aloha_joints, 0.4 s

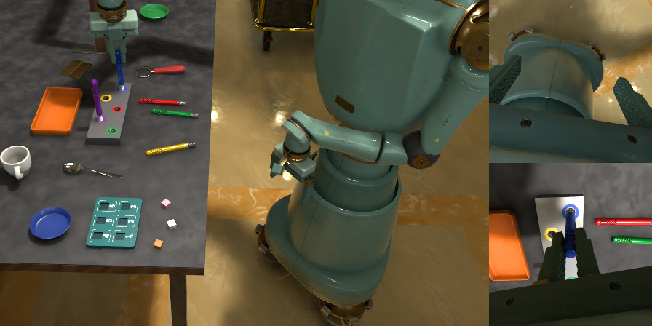R joints 114 61 -123 80 126 -86 158, 519 -460 925, 0 0 -100, -88 47 0, 13. L joints 11 -3 -52 92 40 -117 91, 284 -23 665, 0 0 -100, 0 -100 0, 110. Torso joints 307. Camera 1046 564 1712, -49 -50 -72, -76 65 7
[0.189, -0.046, -0.900, 1.599, 0.690, -2.044, 1.587, 1.00, 1.985, 1.061, -2.149, 1.388, 2.203, -1.499, 2.759, 0.12, 0.307]

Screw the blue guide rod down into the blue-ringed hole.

[0.190, -0.046, -0.900, 1.598, 0.690, -2.043, 1.587, 1.00, 1.987, 1.062, -2.148, 1.388, 2.205, -1.503, 2.759, 0.38, 0.307]
